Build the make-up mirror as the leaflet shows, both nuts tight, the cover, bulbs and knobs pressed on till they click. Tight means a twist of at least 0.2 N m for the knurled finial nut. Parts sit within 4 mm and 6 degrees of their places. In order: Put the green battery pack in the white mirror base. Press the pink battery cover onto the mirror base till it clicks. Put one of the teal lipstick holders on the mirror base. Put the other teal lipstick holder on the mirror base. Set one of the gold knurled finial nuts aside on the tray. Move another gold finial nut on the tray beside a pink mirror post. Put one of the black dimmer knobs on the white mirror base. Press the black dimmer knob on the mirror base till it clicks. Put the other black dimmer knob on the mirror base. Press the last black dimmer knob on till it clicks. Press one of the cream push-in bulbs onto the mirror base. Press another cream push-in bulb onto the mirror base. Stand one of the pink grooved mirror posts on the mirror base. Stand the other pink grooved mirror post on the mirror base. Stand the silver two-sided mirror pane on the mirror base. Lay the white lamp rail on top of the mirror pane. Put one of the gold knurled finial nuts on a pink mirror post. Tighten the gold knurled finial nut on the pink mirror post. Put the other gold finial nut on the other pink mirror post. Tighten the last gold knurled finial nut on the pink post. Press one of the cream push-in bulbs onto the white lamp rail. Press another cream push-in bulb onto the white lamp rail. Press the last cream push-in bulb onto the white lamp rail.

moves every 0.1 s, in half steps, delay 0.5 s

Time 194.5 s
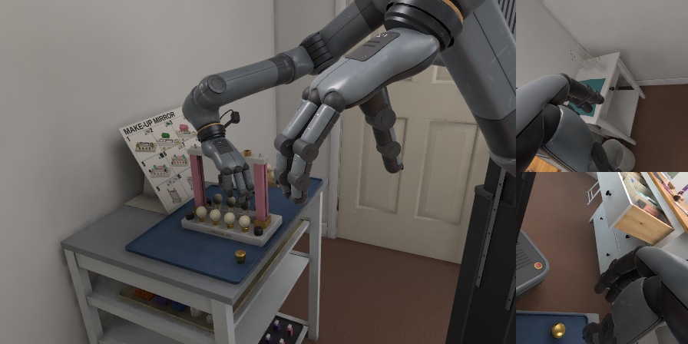C522 R484601446501600501556500417038t517520624i526574625m506574624r487540566e538527508 L519536339501600500596499527096t517513622i529394623m506393625r482393621e598554358

R501534502
R501516502
hold
hold
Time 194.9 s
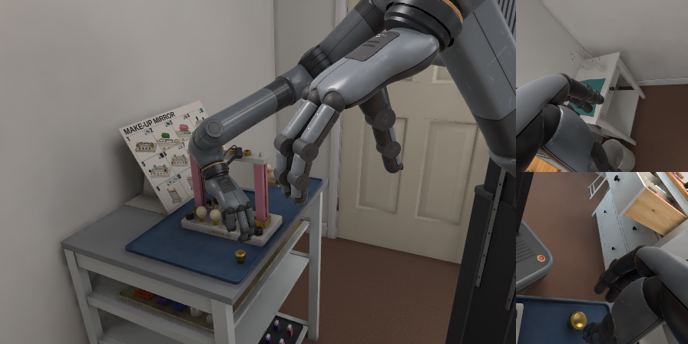C522 R484620446501600501556500417038t517520624i526574625m506574624r487540566e538532500 L519536339501600500596499527096t517513622i529394623m506393625r482393621e598554358

hold
R499508498
R501516497
R502524499
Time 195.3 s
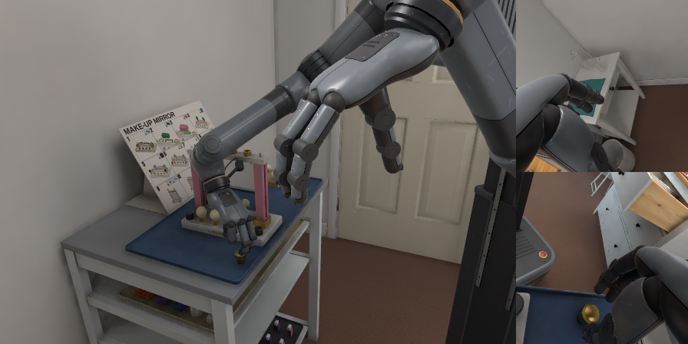C522 R484626446501600501556500417038t517520624i526574625m506574624r487540566e537534495 L519536339501600500596499527096t517513622i529394623m506393625r482393621e598554358

R500530500t500505500i500498500m500498500
R500526500t500511500i499492500m500492500
R500518500t500512500i499489500m500488500
R502508499t500505500i499489500m500490500
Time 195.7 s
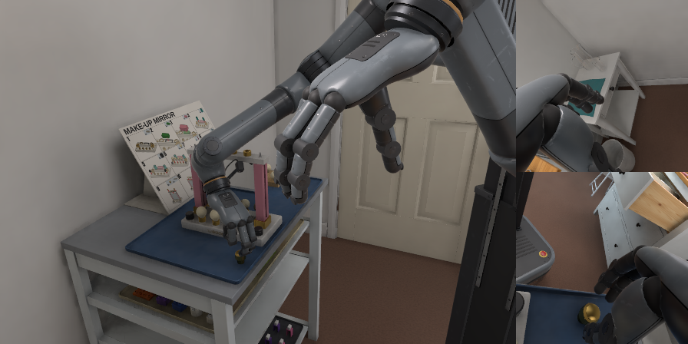C522 R484628446500600501556500417038t517520624i526574625m506574624r487540566e537535494 L519536339501600500596499527096t517513622i529394623m506393625r482393621e598554358

Rt500501500i500495500m500495500
Rt501509498i500497499m500498499
R499502503t503525492i499491497m500492496r500500498
Rt504536484i499485494m500486493r500500497
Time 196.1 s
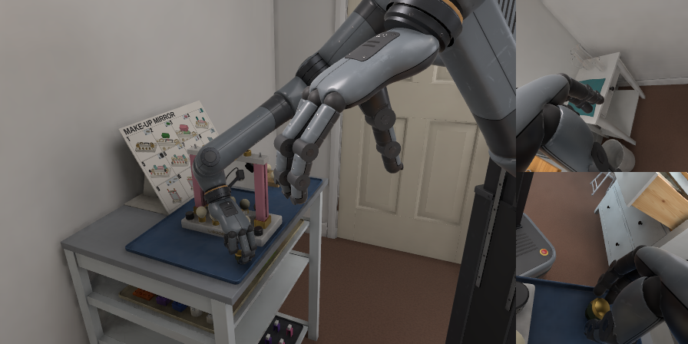C522 R484634446501600501556500417022t517529624i525567625m506567625r487540566e535536489 L519536339501600500596499527096t517513622i529394623m506393625r482393621e598554358

Rt504531487m500487494
R502498499t503528489m500486494r500500497
R502486499t503527489i499484495r500500497
R500472500t503526489i499485495m500487494
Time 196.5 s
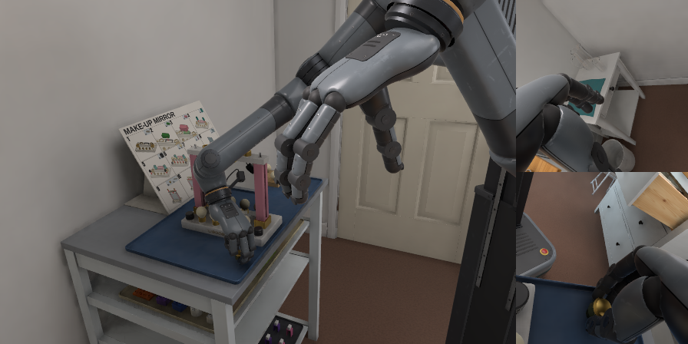C522 R485634446500600501556500417018t517530624i525565625m506564625r487540566e536536489 L519536339501600500596499527096t517513622i529394623m506393625r482393621e598554358

R500452500t503524491i499486496m500488495r500500497
R500434500t503523491i499487496e506480550
R498414501t503522492m500489495r500501497
R500400500t503521493m500489496
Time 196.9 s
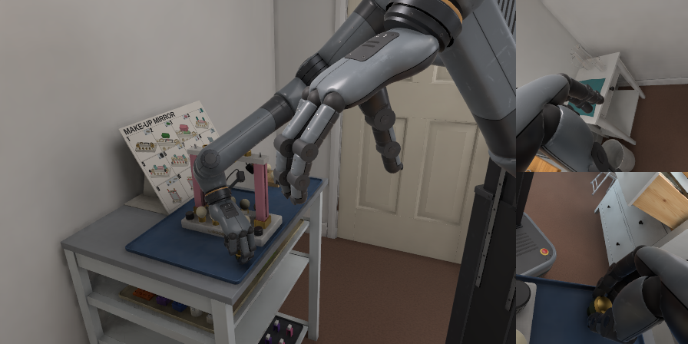C522 R485634446500600501556500417015t516532623i525565624m506563624r487540562e536536489 L519536339501600500596499527096t517513622i529394623m506393625r482393621e598554358

R499394503t503520493i499488496m500490496
R497394506r500501499
R491398517499502498500t502519493
R483400526499504498500
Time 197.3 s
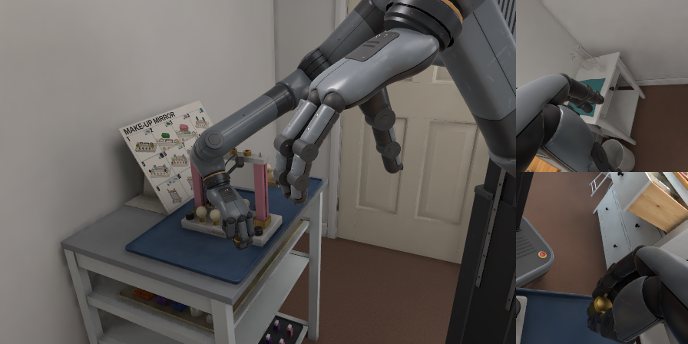C522 R484621446500600501556501417015t516532623i525565625m506564624r487540559e537534497 L519536339501600500596499527096t517513622i529394623m506393625r482393621e598554358

R476408542499508498500t502520493r500501499
R470418555499510498500t503523492i499487496m500489495
R464432568499510498500t503524491m500488495e496456528
R456444579500512500500
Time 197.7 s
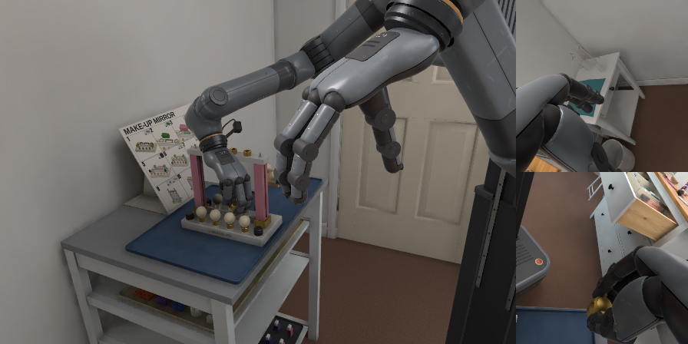C522 R483595448500600501555501416016t517532623i525565625m506563624r487542557e539525511 L519536339501600500596499527096t517513622i529394623m506393625r482393621e598554358

R451458587500514500500
R452470589500514500500
R451478590502514499500
R450480592502516499500
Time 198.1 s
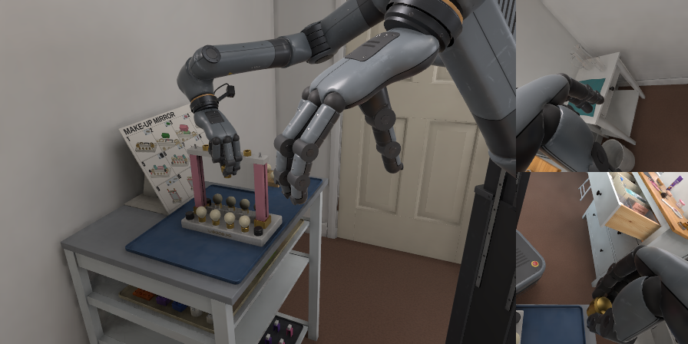C522 R478579457500600500550500413016t517532623i525565625m506563624r486543556e539518516 L519536339501600500596499527096t517513622i529394623m506393625r482393621e598554358

R449480591500516500500
R453486586500514500500
R463502571503510501500
R470520552503508501500
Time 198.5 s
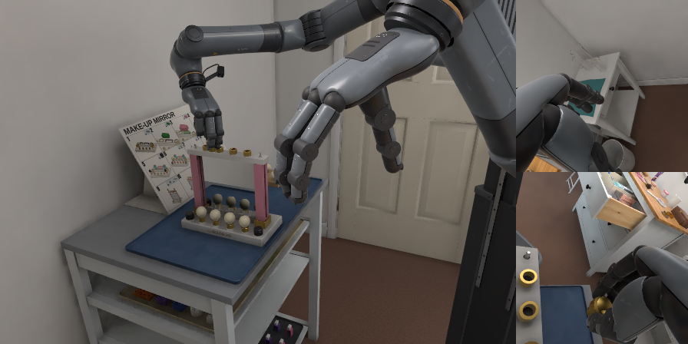C522 R466570479501600500539500408015t517532623i525565625m506563624r486543556e537510520 L519536340501600500596499527096t517513622i529394623m506393625r482393621e598554358

R484528528
R494526510
R500516500
hold
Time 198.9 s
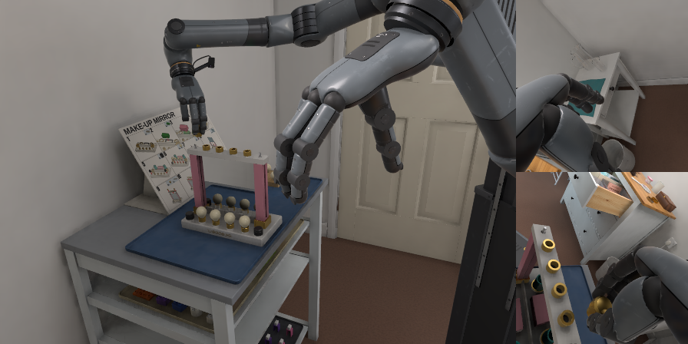C522 R457567496501600500530499405015t517532623i525565625m506563624r486543556e533507517 L519536340501600500596499527096t517513622i529394623m506393625r482393621e598554358

hold
hold
R497504502496500498500
R497510502492500495500
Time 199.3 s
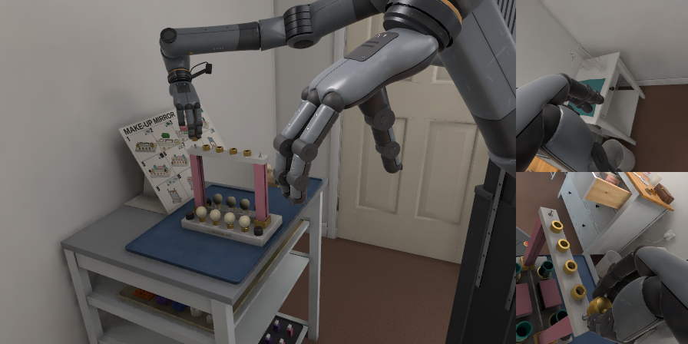C522 R454573502501600500528500404015t517532623i525565625m506563624r486543556e528508512 L519536339501600500596499527096t517513622i529394623m506393625r482393621e598554358

R497514499494500497500
R500514500496500498500
hold
hold
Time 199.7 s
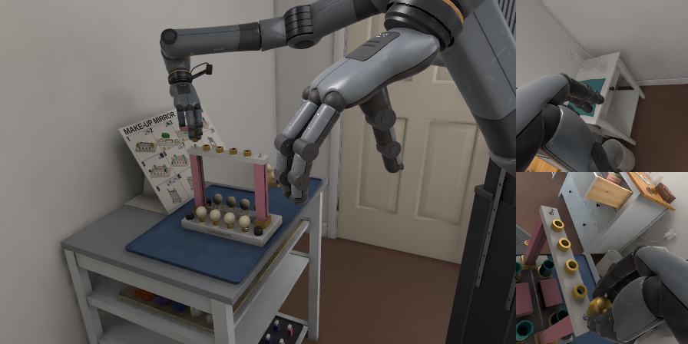C522 R454573502501600500528500404015t517532623i525565625m506563624r486543556e528508512 L519536339501600500596499527096t517513622i529394623m506393625r482393621e598554358

hold
hold
R500504500504500502500
R501506497506500503500t502518494i499490497m500491497
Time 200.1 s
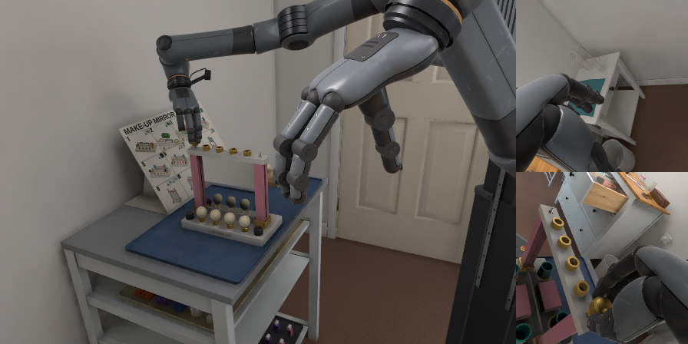C522 R454576502504600496528495404015t517532623i525565625m506563624r486543556e524508507 L519536339501600500596499527096t517513622i529394623m506393625r482393621e598554358

R503506498505500504500t500506498i500496499m500497499
R503504498505508504500t500499500i500501500m500501500
R502502499504548502500m500500499e556506555
R501502502501592502500t500501500
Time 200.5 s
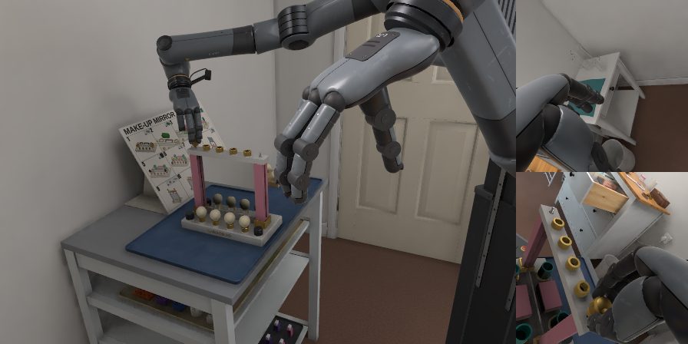C522 R454576502503600496528495404015t517532623i525565625m506563624r486543556e524508507 L519536339501600500596499527096t517513622i529394623m506393625r482393621e598554358

R504502502498610501500i500499500m500499500
R505500501498612501500t501504499i500498499r500497510
R502498499498600501500t502510498i500495499m500497499r500498508
R500500496498586501500t502514496i499493498m500494498r500500503
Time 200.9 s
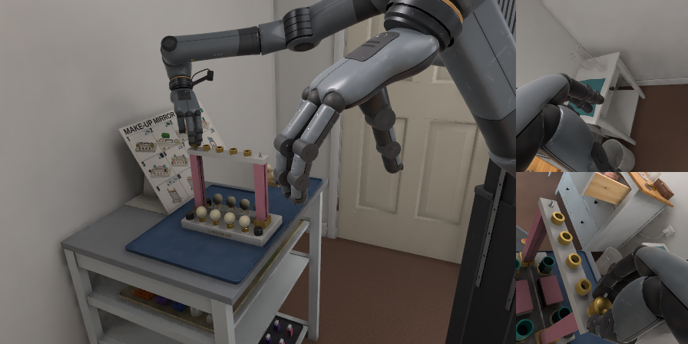C522 R454577501501600501521501402019t516530624i525566625m506564624r486543556e528509511 L519536339501600500596499527096t517513622i529394623m506393625r482393621e598554358

R500500496498578501500t502514496r500500497e545484525
R500500496499576503500t502512497m500494498r500500497e542512512
R501498497499576503500t502510497m500495498r500500497
R502498499499580503500e530558484
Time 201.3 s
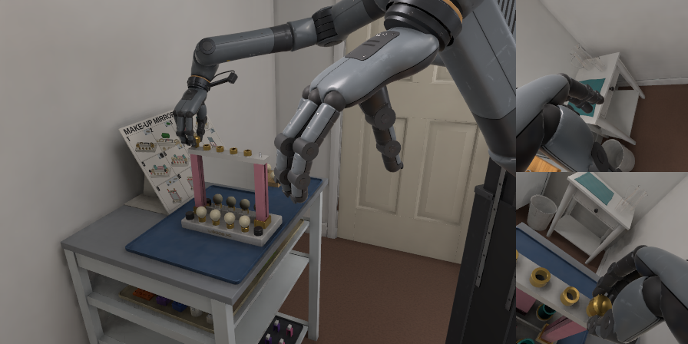C522 R455578502502600502444502417019t516530624i525566625m506565625r487540561e548509528 L519536340501600500596499527096t517513622i529394623m506393625r482393621e598554358

R499500498501594502500t502509498i499494499m500496499r500501497
R496500498501608502500t502508498
R496498498501612502500r500501498
R496500498503614501500t502508498i500495499m500497499r500501499
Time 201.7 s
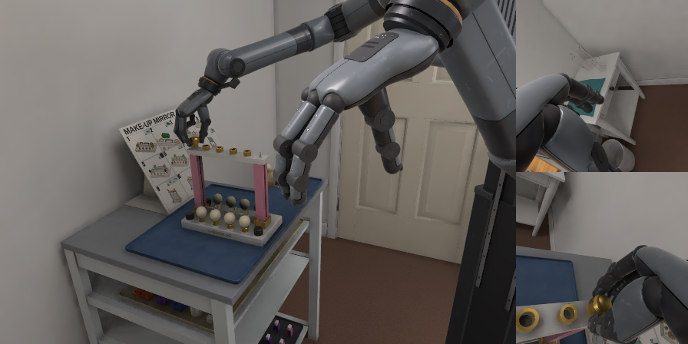C522 R454578501502600501407502464017t516532623i525566625m506564624r487541560e559506533 L519536339501600500596499527096t517513622i529394623m506393625r482393621e598554358

R497500499503614501500t502506499i500496499m500498499e436554419
R497498499502614499500t501505499i500497499m500499499r500500501
R497498499502614499500t501504499i500498499r500499502
R499498498502604499500t501503500m500499500
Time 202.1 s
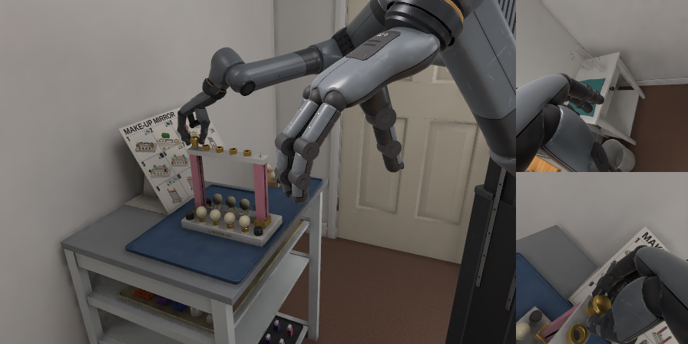C522 R454578501501600500407501536017t516531623i525566625m506564624r487542557e562522526 L519536340501600500596499527096t517513622i529394623m506393625r482393621e598554358

R501498497502562499500t500501500i500499500m500499500r500500499
Rt500499500i500500501m500500501
R503498501502504499500i500501500m500501500 L504498502
Rt501498500i500502500m500502500
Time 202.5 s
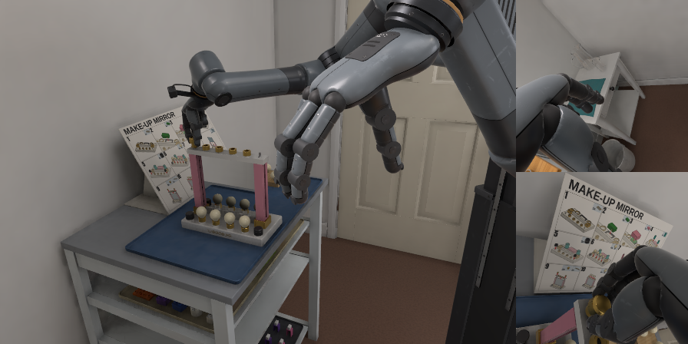C522 R454577501500600499466501594018t516530624i525566625m506564624r486542557e550534509 L519536339501600500596499527096t517513622i529394623m506393625r482393621e598554358

Rt501498500i500503500m500503500
Rt501494500i500505500m500505500r500500502
Rt500495500i500502500r500499505
R500500500t500497500r500499505
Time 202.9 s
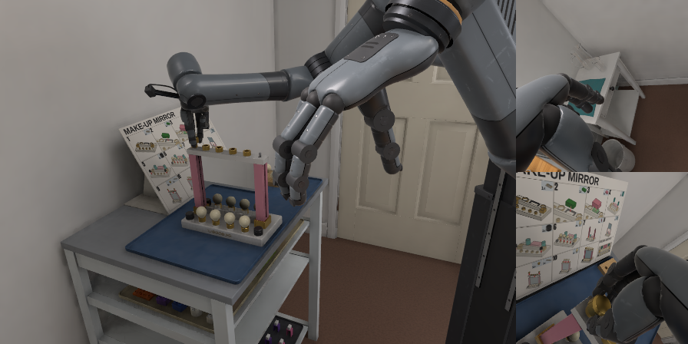C522 R454577500500600500503500600020t516529624i525567625m506565625r487542557e541536497 L519536339501600500596499527096t517513622i529394623m506393625r482393621e598554358

Rr500499506
Rm500501500r500499505
Rr500499504
hold
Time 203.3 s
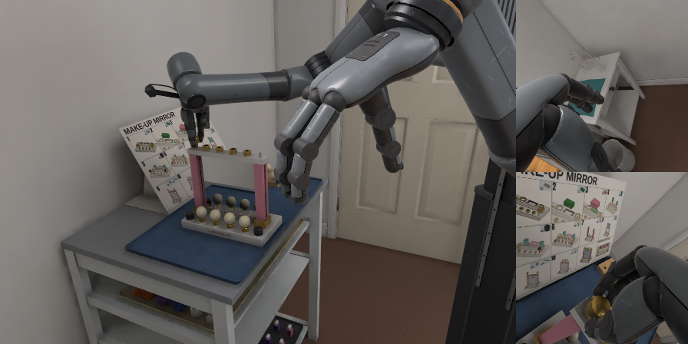C522 R454577500501600501504499600030t517524624i526571625m506569625r487542559e540536496 L519536339501600500596499527096t517513622i529394623m506393625r482393621e598554358

Rr500500501
hold
R500500500500488500500e506496515
R500500500500446500500
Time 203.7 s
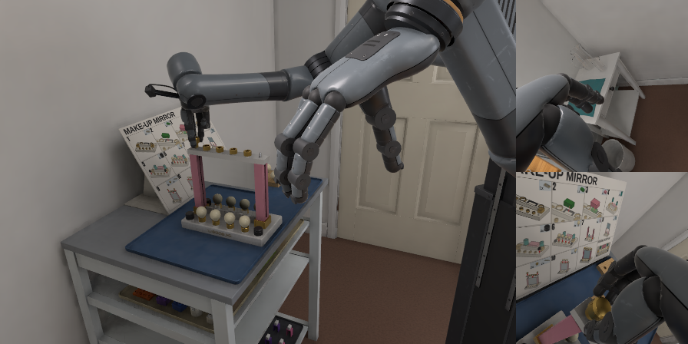C522 R454577500501600500504500600031t517523624i526571625m506571625r487540565e540536496 L519536340501600500596499527096t517513622i529394623m506393625r482393621e598554358

R500500500500406500500
R503498501500388500500e575474595
R504498500500384500500
R504500500497384499500
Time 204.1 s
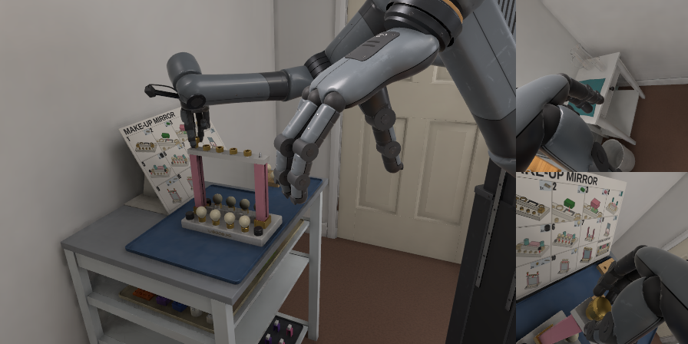C522 R454577500501600500503500600031t517523624i526571625m506571625r487540566e540536496 L519536339501600500596499527096t517513622i529394623m506393625r482393621e598554358

R502500499497386499500e552434576
R500498500498384501500
R500498500498388501500
R499496503497404502500
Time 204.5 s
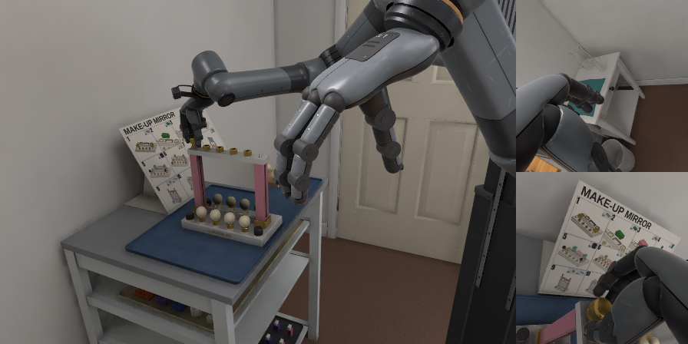C522 R454577501501600501438500578031t517523624i526571625m506571625r487540566e552533511 L519536339501600500596499527096t517513622i529394623m506393625r482393621e598554358

R500498504498418501500
R498498504498424501500
R497496502497424499500
R497496499497424499500
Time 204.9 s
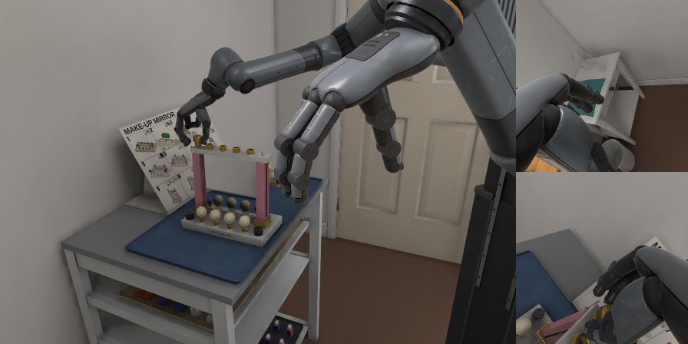C522 R454578500502600502400502492030t517524624i526571625m506571625r487540566e562515531 L519536339501600500596499527096t517513622i529394623m506393625r482393621e598554358

R497496499498420501500
R497498499500404500500
R497498499499390498500t500504500i500495500m500496500
R498500497499386498500t500506500i499493500m500494500
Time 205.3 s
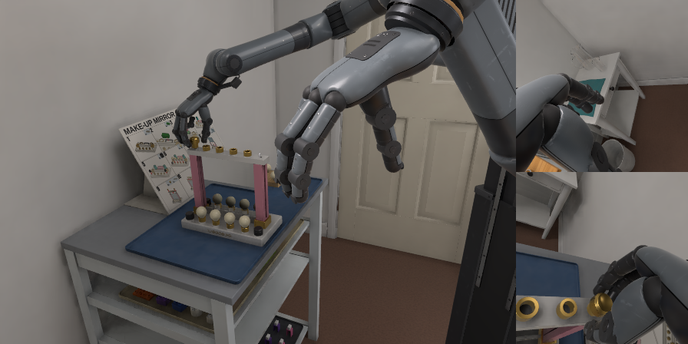C522 R455578501502600502423502437031t517523624i526571625m506571625r487540566e555504532 L519536340501600500596499527096t517513622i529394623m506393625r482393621e598554358

R497500495499396498500t500506500
R499496494499436498500t500504499i500497499m500498499
Rt501513496i499492497m500494497r500500498
Rt501515495i499491497m500494497r500500497
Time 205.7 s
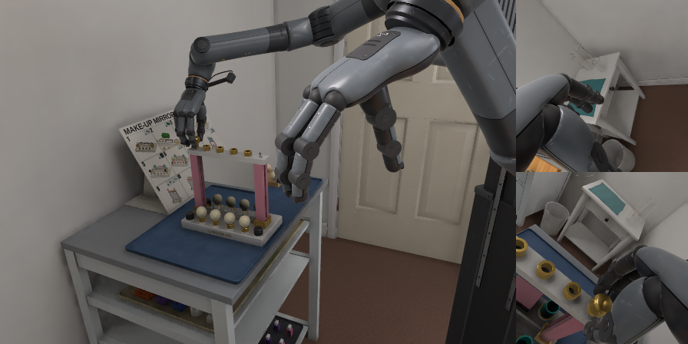C522 R454578502500600502473502404031t517523624i526571625m506571625r487540566e546509526 L519536340501600500596500527096t517513622i529394623m506393625r482393621e598554358

R504498502502512499500t501515495i499490497m500494498
R501498502500552500500t502516495i499488497r500500497
R500498500500592500500m500495498r500500497
R503496501500610500500e608498589
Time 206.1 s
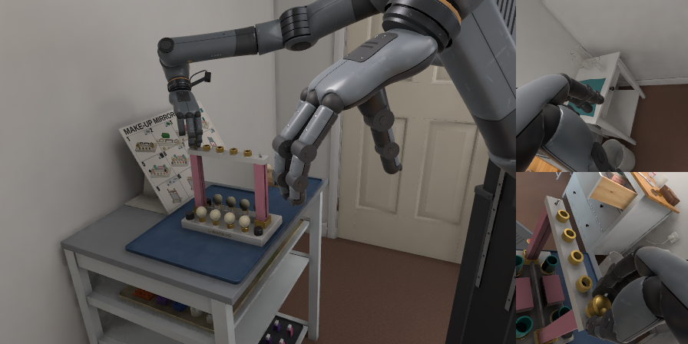C522 R453578501500600500532500405020t517529624i525566625m506565624r487540566e526509509 L519536339501600500596499528096t517513622i529394623m506393625r482393621e598554358

R504496500498610501500t504514496i499489497m500495499r500500497
R503498498499596503500t504513496i499491497m500497499
R501498497499584503500t504511497i499492497r500501497
R500498496498578501500t503508498i499494498m500499500
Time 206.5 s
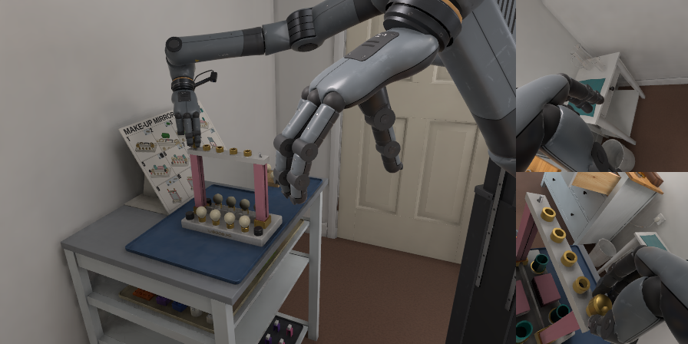C522 R453578501501600501495501400016t515531623i525565625m506562623r487540562e536511518 L519536339501600500596499527096t517513622i529394623m506393625r482393621e598554358

R500498496498576501500t503507498e541502515
R501498497499574503500t503508498i499492498r500501499e540536502
R501498497499578503500t503509498
R501498497501592502500m500498499r500501499
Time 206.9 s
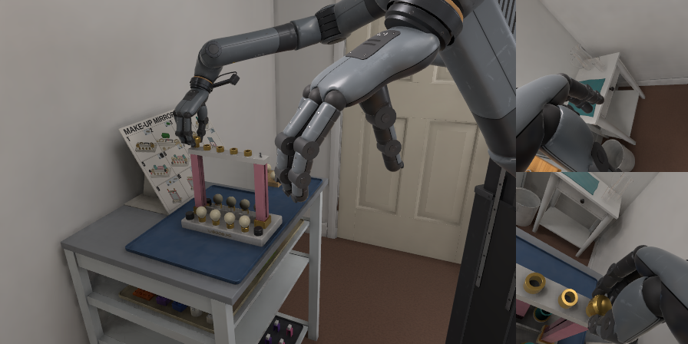C522 R454578502502600502434502425016t516531623i525565625m506561623r487540559e551507529 L519536340501600500596499527096t517513622i529394623m506393625r482393621e598554358

R499498498503604501500r500501499
R496498498501610502500m500499499
R495498496501612502500t502509498
R496498498503612501500t502508498i499493499
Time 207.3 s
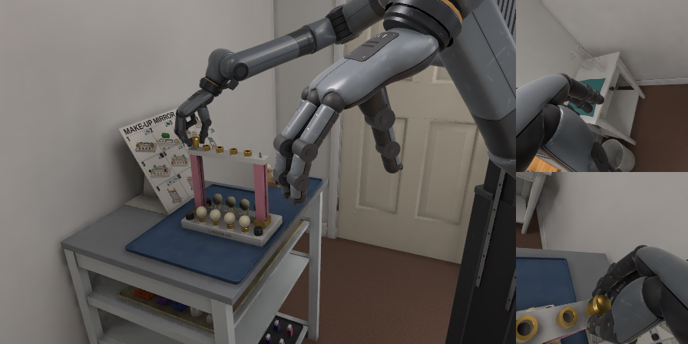C522 R454578501502600500402502480017t517530623i525565625m506562623r487542557e561511532 L519536340501600500596499527096t517513622i529394623m506393625r482393621e598554358

R499498498503612501500t502509498
R499498498502614499500t503509498i499493498e422530407
R498498497502602499500t502506499i500495499m500499500
R498498497503560498500t501502500i500499500m500499500
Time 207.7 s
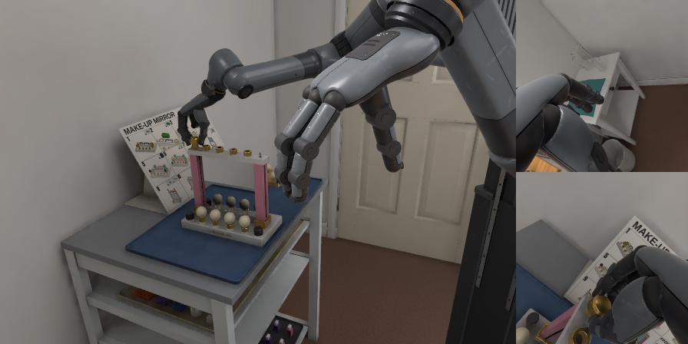C522 R454578501501600499413502549017t517530623i525565625m506561623r486543556e561524524 L519536340501600500596499527096t517513622i529394623m506393625r482393621e598554358

R501496497t500499500i500501500m500501500
Rt500499500i500501500m500502500
R501498502500502500500t500498500i500502500m500503500
Rt500498500i500502500m500503500
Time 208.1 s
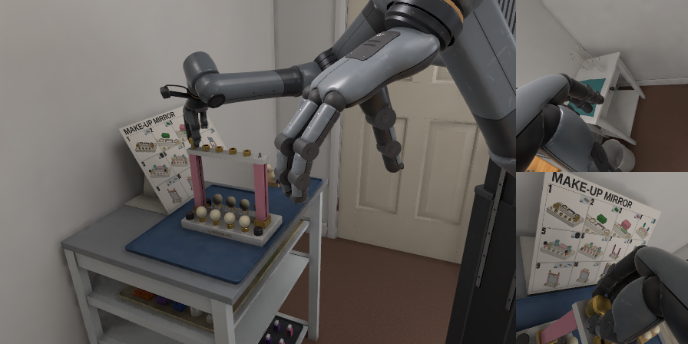C522 R454578501500600499479501598017t516530623i525565625m506562623r486543556e548535506 L519536340501600500596499527096t517513622i529394623m506393625r482393621e598554358

R499500498500500500500t500495499i501505499m500505500r500499502
Rt500496500i500504499m500505501r500499505
Rr500499505
Rt501499500i500501500m500502501r500499505
